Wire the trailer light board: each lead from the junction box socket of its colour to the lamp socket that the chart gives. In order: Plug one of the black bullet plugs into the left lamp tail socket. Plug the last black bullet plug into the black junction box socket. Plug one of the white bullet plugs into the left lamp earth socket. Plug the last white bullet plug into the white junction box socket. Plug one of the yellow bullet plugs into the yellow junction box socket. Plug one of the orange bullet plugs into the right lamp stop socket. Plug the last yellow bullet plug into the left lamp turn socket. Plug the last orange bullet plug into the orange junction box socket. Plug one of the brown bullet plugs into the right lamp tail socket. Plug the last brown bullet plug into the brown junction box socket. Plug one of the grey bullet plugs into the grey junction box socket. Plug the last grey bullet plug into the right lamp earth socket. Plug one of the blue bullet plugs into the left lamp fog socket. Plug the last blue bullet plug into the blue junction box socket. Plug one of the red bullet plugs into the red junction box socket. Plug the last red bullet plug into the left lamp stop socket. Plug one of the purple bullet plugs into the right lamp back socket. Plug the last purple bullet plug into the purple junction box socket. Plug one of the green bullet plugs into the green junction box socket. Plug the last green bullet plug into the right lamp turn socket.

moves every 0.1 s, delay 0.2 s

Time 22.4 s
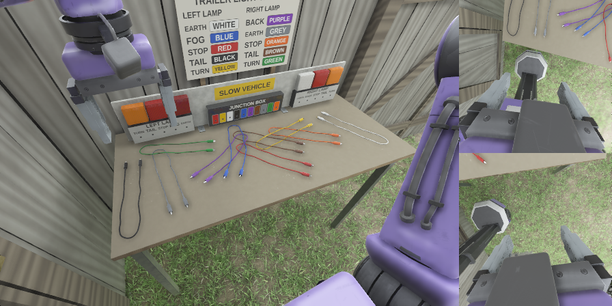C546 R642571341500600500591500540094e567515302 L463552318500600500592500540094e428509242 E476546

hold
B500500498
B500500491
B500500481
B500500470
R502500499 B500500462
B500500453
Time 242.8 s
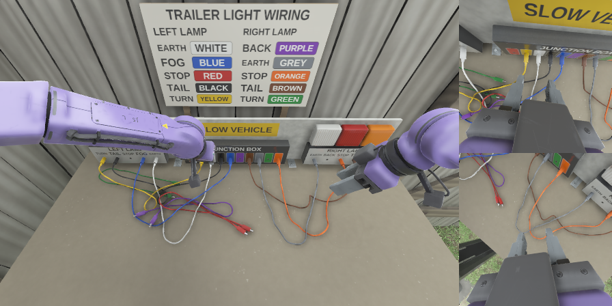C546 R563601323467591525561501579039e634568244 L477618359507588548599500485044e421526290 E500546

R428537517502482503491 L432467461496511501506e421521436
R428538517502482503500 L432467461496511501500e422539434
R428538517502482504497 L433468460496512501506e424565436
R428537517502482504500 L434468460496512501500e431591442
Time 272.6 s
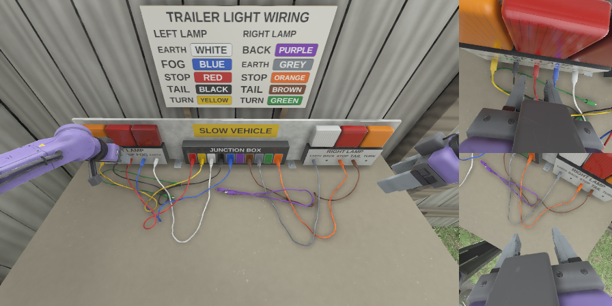C546 R586590320475592529577501564062e634575235 L405629369503587550600500495037e371566265 E500546

R431537525502482503500 L495441433495520501500
R431537525502482503493 L494441433495520501510
R431537526502483503500e481485559 L494442433495520502500
R431537526502483503492 L493442433495520502511
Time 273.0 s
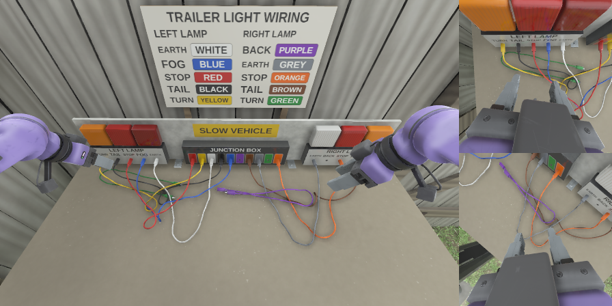C546 R564602328467591526563500578047e633568249 L403610349511589545597500475059e366572247 E500546

R430537526502483503500 L494446438495518502500
R430537525502483503500 L494452445495516502500
R430537525502483503500e459504561 L495464459496512502500
R431538525502483503500e454510558 L496475472497509502500
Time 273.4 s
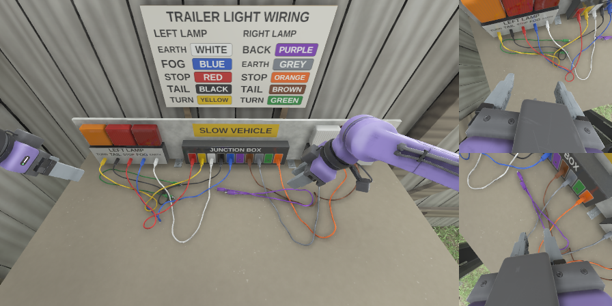C546 R542614336461590520546501589032e626563269 L401591327518591538589500455080e366579236 E500546

R431537525502483503500e449517555 L498487484
R431537525502483503497e446522550
R433536525502484503500
R437533523501485503500
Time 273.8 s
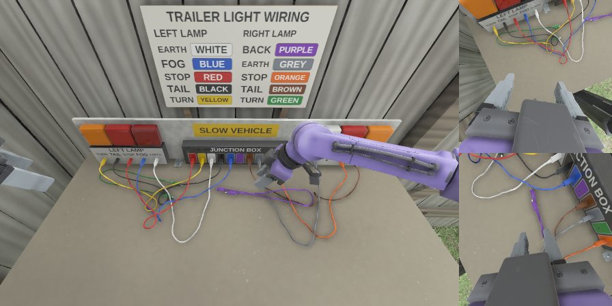C546 R520626344455589512528501596032e611564289 L400582316520592533584501445080e366580234 E500546

R449527518501488503500
R463519513501491503500
R479511508501495502500
hold
